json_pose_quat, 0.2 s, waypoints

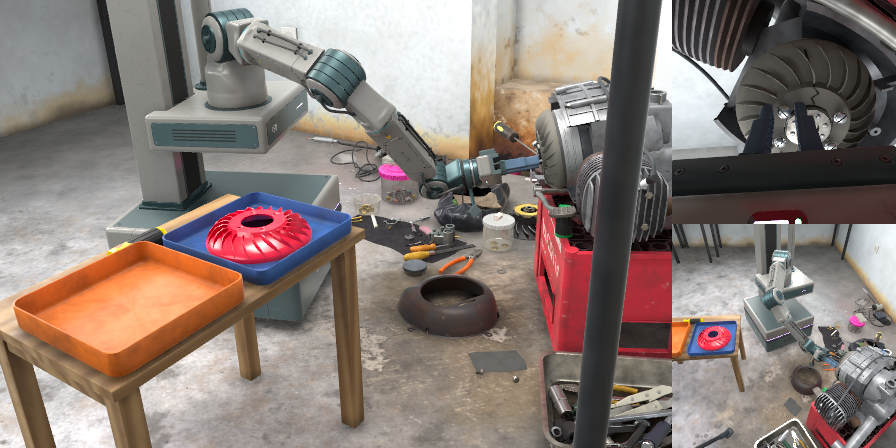R 764 -43 394, 97 13 18, -1 84 -55, 21. Base. Camera 746 -1589 952, -25 87 -42, 97 25 -6
{"arm": {"position": [0.764, -0.043, 0.394], "rotation": [0.749, -0.225, 0.599, -0.175], "gripper": 0.021}, "base": [0.000, 0.000, 0.000]}

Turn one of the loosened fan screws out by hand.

{"arm": {"position": [0.763, -0.044, 0.394], "rotation": [0.725, -0.287, 0.573, -0.250], "gripper": 0.009}}
